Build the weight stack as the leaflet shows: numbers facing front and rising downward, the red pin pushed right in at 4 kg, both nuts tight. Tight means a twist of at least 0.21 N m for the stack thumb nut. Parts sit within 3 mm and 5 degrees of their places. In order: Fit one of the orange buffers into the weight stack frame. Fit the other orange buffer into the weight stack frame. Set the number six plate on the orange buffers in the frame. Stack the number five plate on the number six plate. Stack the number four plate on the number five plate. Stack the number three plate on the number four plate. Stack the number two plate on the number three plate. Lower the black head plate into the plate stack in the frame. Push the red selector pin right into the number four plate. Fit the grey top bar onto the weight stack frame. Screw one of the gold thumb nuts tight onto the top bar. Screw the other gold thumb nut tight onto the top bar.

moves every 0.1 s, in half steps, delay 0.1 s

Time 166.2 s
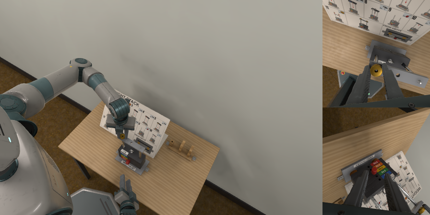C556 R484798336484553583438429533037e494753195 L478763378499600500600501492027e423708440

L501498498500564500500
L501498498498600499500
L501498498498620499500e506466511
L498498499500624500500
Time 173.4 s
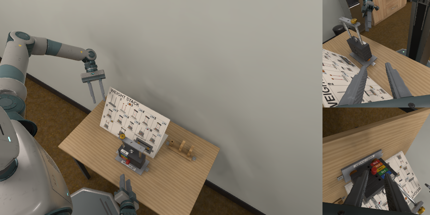C556 R484798336484553583438429533037e494753195 L439766436537551423409504459044e357682447

L483506543485458489500
L483508547485458489500
L486512550486458488500
L496524563487460488500e503522497
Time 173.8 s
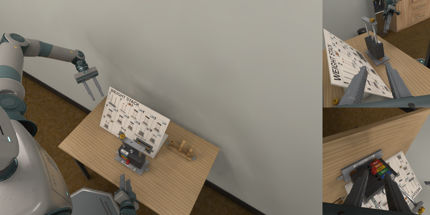C556 R484798336484553583438429533037e494753195 L436767444557542430421505439044e352684445

L510538580489462489500e533542505
L531556588493472495503
L549570587499484502500
L568576576504492506500
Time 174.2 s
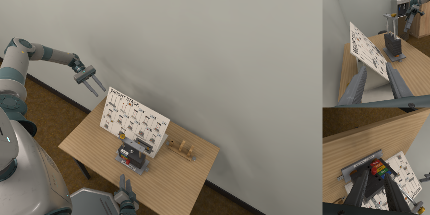C556 R484798336484553583438429533037e494753195 L440777459571536440434504425047e361694446

L583580560507494509500
L595582541507488509500
L602584525506482511500
L607582509504474510503
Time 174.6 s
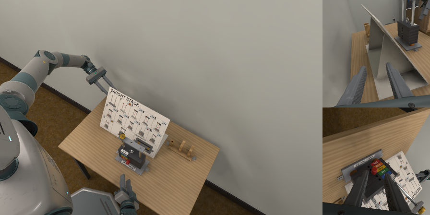C556 R484798336484553583438429533037e494753195 L456792469573542446439503421047e382709445

L610580500503466508500
L611578492501462507500e533534483
L613576483500458506500e527532483
L605568482500460506500e522530483
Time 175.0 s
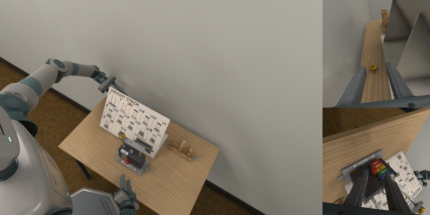C556 R484798336484553583438429533037e494753195 L476806469581545463458501409047e389717441

L587558482500466504500e518530482
L560538486501476503500
R499498497 L532518491501486503500
hold
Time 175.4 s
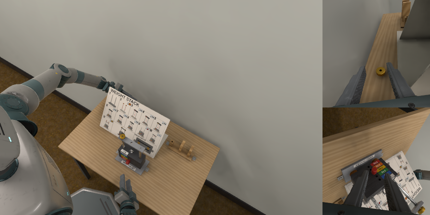C556 R484798336484553583438429533037e494753195 L488815466585547476473500404050e392721439

hold
hold
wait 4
L500496496
hold
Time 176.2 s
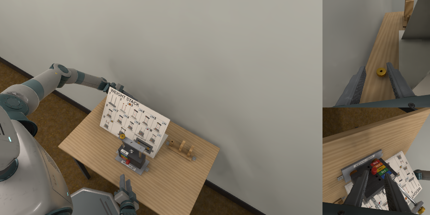C556 R484798336484553583438429533037e494753195 L489815466585547477474500403050e391721439

hold
hold
L515520491
L528542484499500497500
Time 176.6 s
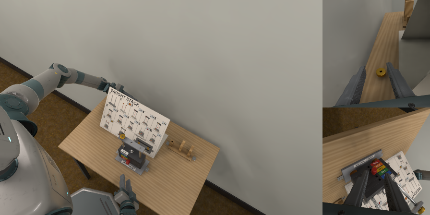C556 R484798336484553583438429533037e494753195 L489816466585547477474500403050e392721439

L539554479
L537548485
L523530490
hold
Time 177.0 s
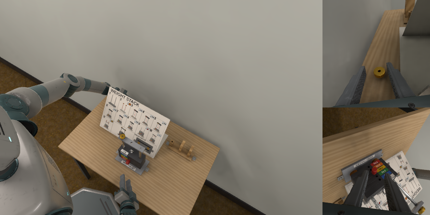C556 R484798336484553583438429533037e494753195 L496825463586546476474500404050e405732430

L501500498
L499498497502500501467
L499498497
hold
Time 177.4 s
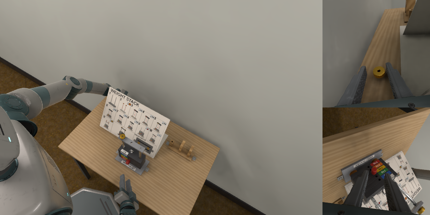C556 R484798336484553583438429533037e494753195 L496825463585547477474500404026e405732430

hold
hold
hold
R503486503495492502500 L494470498
R510472508490484503500 L485444500501500503500
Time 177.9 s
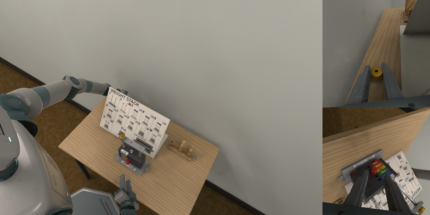C556 R484797336482554582438429533037e495752196 L496823463585547477474500403026e404731431

R516454513485476505500 L449436509501500507500
R515446515482470508500 L410448513504504512500
R517440516480466507500 L383462517504506517500e409420543
R517440516476464505500 L373470519506506518500e417422535
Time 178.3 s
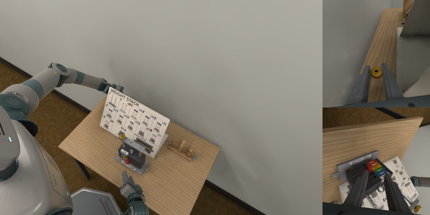C556 R487789339468561573435430530037e515747205 L483815466582553477473501404026e385716441

R517442516474466505500 L369474518507506520500
R517444518472468504505 L369472520507506520500
R513450516471470501500 L370464516507506520500
R508458516469474496505 L373458515505504519500
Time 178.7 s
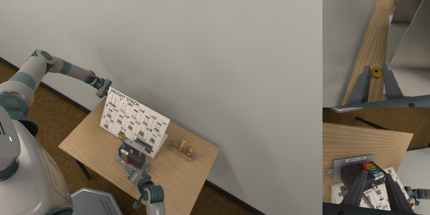C556 R490779343454571554431434528042e531740222 L459810469574564478470501405026e370702446

R500476515467482491500 L379448511505504519500
R492496514465492486504 L384438509505504519500
R480520511466504482500 L393424504506504518500
R472536510470512479500 L403416493506504518500
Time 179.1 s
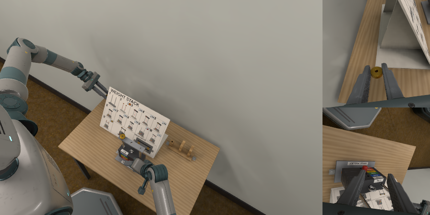C556 R489778346456583534424446536052e538737241 L438800472565573479468501405026e354686446

R465550507472520478500 L423416462503506514500
R464556505476524479500 L445428428501510509500
R464554503482522482500 L478456396499512502500
R471544501486518486500 L506484379498514495500
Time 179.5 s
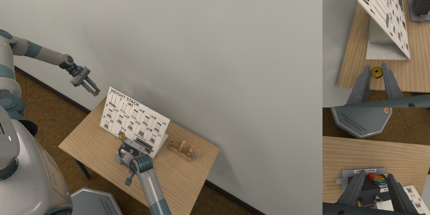C556 R483788347471593525424462553052e533743253 L427788462559577478463501407026e339675441

R483526499 L527508371495514491500
R494510498495506496500 L537520373493514491500
L541526374494514489500
L543528375494514489500e538524518
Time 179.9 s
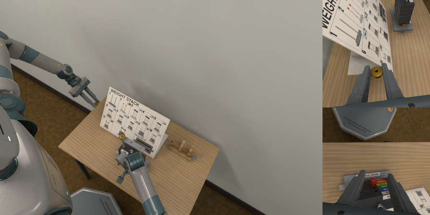C556 R481791347476595522426467559052e531745256 L433791439561573470456500410026e339676441

L543530375494512489500
L544530377494512489500
L540532376493512491500
L540530376494514489500
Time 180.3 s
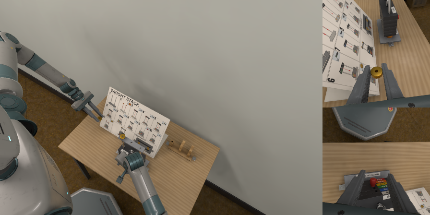C556 R481791347476595522426468559052e531745256 L441797417563568462449500414026e347683443

L543530375494512489500
L543530375494512489500
L542530377493512491500
L540530376491512490500
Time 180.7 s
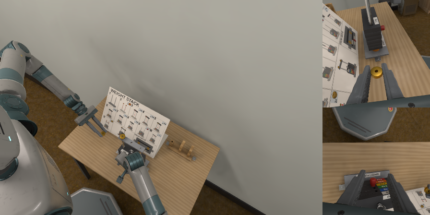C556 R481791347476595522426468559052e531745256 L449804392564561454441500419026e353697442

L540530376491512490500
L540530376493512491500
L542530377493514491500
L542530377493512491500
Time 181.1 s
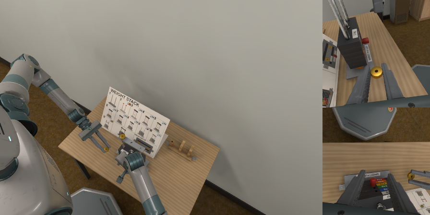C556 R481791347476595522426468559052e531745257 L456809372564555447436500423026e359713438

L540532376491512490500
L538534380491512490500
L531548403494510493500
L523562427495508496500
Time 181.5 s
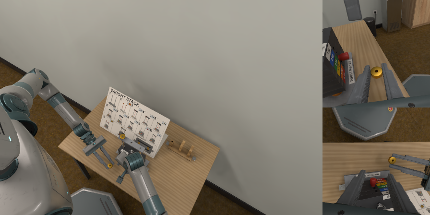C556 R481791347476595522426468559052e531745257 L463816351563548439430500428026e367729430

L512562460
L504550480
L500528496
hold
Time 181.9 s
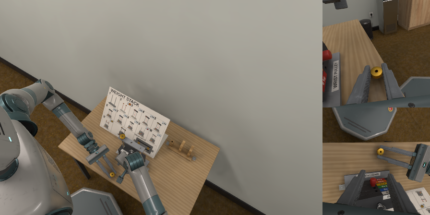C556 R481791347476595522426468559052e531745257 L465825346562547437429499430027e370738424

hold
hold
L498502499502500501521
hold
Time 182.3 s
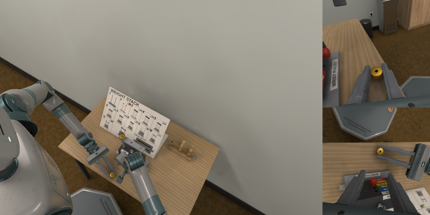C556 R481791347476595522426468559052e531745257 L465826346562547437429500430040e370738424

hold
L501498498
L495484507500498500500
L486462518500496500500
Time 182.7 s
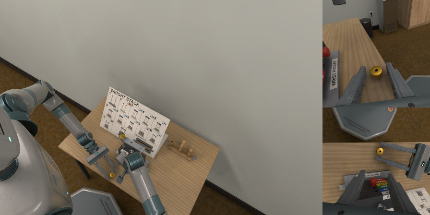C556 R481791347476595522426468559052e531745257 L464825346562547438429500429048e370737424

R492510499499498497503e491508507 L474442543503490503500
R479530498495494491500e479516524 L464430572508482507500
R462554497486490486500e467522545 L461430596512474513500
R451574499482488480500e456526564 L462434610513470516500
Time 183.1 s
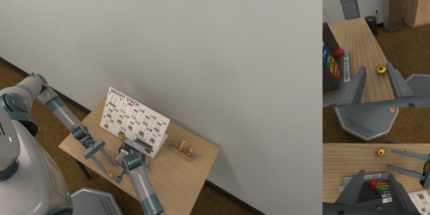C556 R478796347479596518423473557055e528747260 L459814358566553446437500423048e360725431

R442586498480486475500e446528573 L467442618514470519500
R441590497481486473500e439528575 L471450624515472521500
R447580498482488475500e440524568 L476458626515472526500e488398545
R458564498487490479500e454514559 L483464627515474528500e500402541
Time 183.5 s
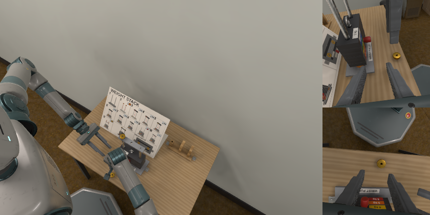C556 R468812348494600504415492553055e517752273 L453805381566566464452500412048e353707439

R471544497491492485500e475504546 L485470615513476527500
Re491498527 L488476599512480524500
R494506498 L491484570508486518500
L495490539
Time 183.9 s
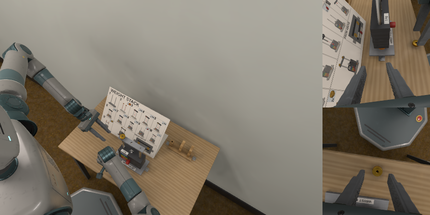C556 R464818348500600500413500550055e514752279 L451801400559578477464500407048e353693444

L497496512502498505500
hold
hold
hold
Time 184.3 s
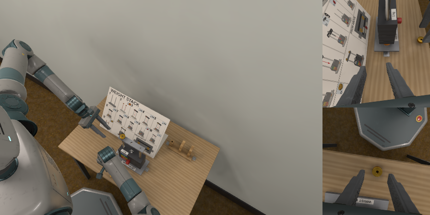C556 R464818348500600500413500550055e514752279 L451800402557579478465500406048e354692444

hold
hold
L502498496
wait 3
R497522497
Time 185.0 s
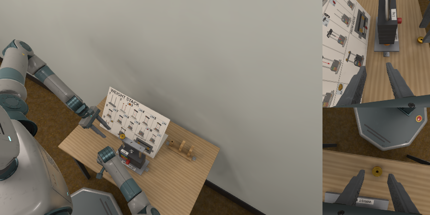C556 R464818348500600500413500550055e514753279 L451800402557579478465500406048e354692444

R493544495
R493556495
R494550498500500500500
R498532499
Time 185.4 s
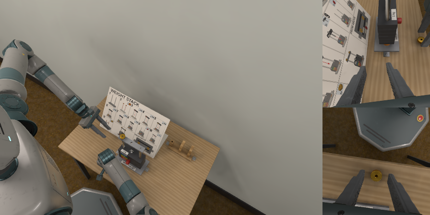C556 R463826347500600500413500550055e512754278 L451800402557579478465500406048e354692444

hold
R501502498
R499500497500500500462
hold
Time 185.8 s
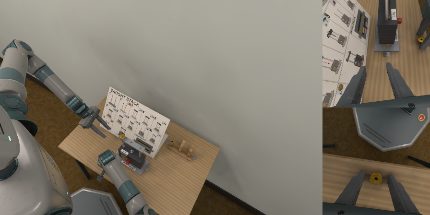C556 R463828347500600500413500550038e512754278 L451800402557579478465500406048e354692444

hold
hold
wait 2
R501470498
R505440498502496501500e517486505
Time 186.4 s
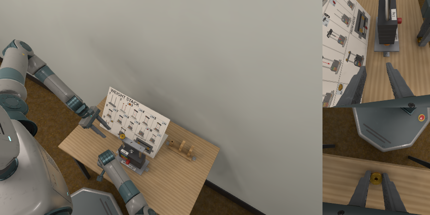C556 R463827347500600500413500550027e512754278 L451800402557579478465500406048e354692444

R523412496503486499500e536472508
R539400494503474499500e555458509
R552392493503464499500e569444511
R559390494503460499500e575436511
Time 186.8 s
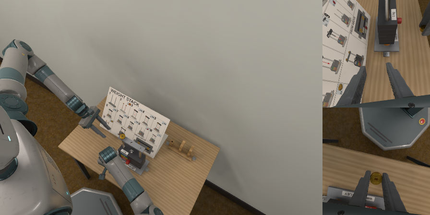C556 R469810347500600502407500538027e521748279 L451800402557579478465500406048e354692444

R560388496503458499500e575430511
R557386497504458500500
R555384503505460498500
R552384506507462499500e580394520
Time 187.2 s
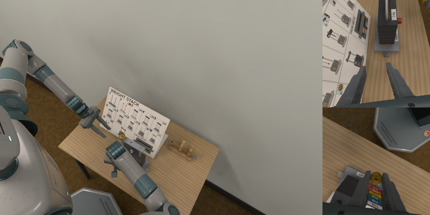C556 R479790347500600505401500512027e535734280 L451800402557579478465500406048e354692444

R547382511506464500500e576388520
R545380516508468501500
R545384527506470502500
R548394541504474502500
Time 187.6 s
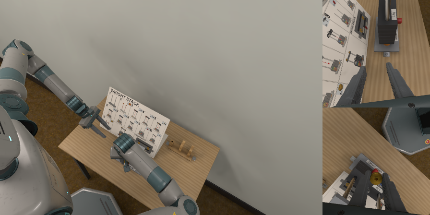C556 R488769350499600510400499491027e547715283 L451800402557579478465500406048e354692444

R555420561496480500500e525408545
R560448576488488497500e511408563
R555478577484496496500e497430566 L499500497
R541496564487500495500
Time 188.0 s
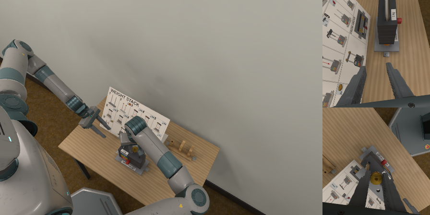C556 R498758363498600503402499481027e550700293 L451800402557579478465500406048e354692444

R523504538
R510502513499502497500
hold
hold
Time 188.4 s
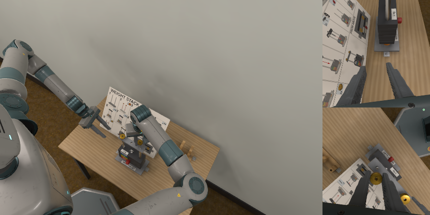C556 R501758368500600500402500482027e548698297 L451800402557579478465500406048e354692444

hold
hold
hold
hold
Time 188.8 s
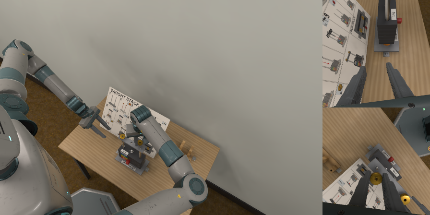C556 R501759368500600500402500482027e548698297 L451801402557579478465500406048e354692444

R497498497
hold
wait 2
R502500484
R507500473
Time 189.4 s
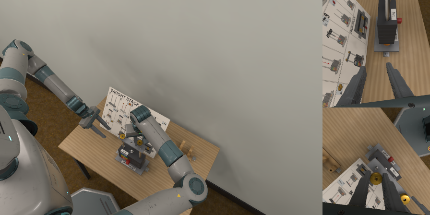C556 R501759368500600500402500482027e548698297 L451800402557579478465500406048e354692444

R508502471
R504502480
R500506489
R500508496
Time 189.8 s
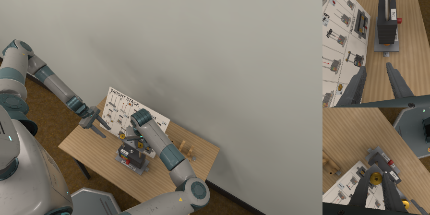C556 R502759364500600501402500482027e550698293 L451800401557579478465500406048e354692444

R499512497
R501512498
R502508496
hold
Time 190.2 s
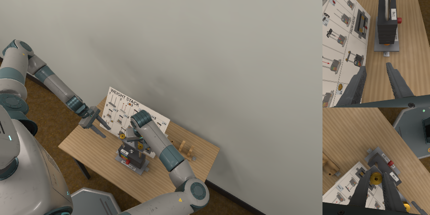C556 R502762364500600500402500482027e549700293 L451801402557579478465500406048e354692444

R500500496
hold
hold
R500502496
R499506497500508500500
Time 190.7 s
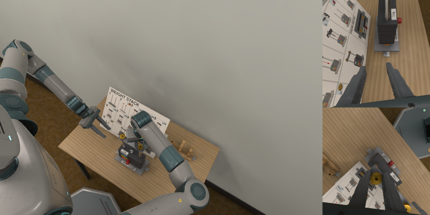C556 R502762364500600501402500482027e549700293 L451800402557579478465500406048e354692444

R499506497500544500500
R500502496500586500500
R502502496500616500500
R502502496500628500500e484544498
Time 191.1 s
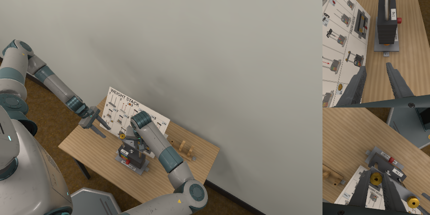C556 R502763364500600501403500525027e548703293 L451800402557579478465500406048e354692444

R502502496500630500500
R502502496500630500500
R503502497500630500500
R504502495500630500500e476548496
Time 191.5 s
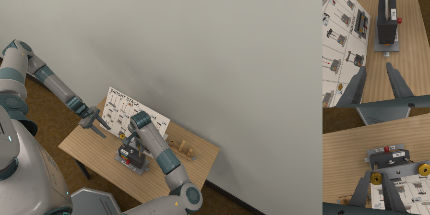C556 R502763364500600500451500587027e545711292 L451800402557579478465500406048e354692444

R504502495500630500500
R504502495500630500500
R505502493500630500500e470550499
R505502493500630500500e466552499
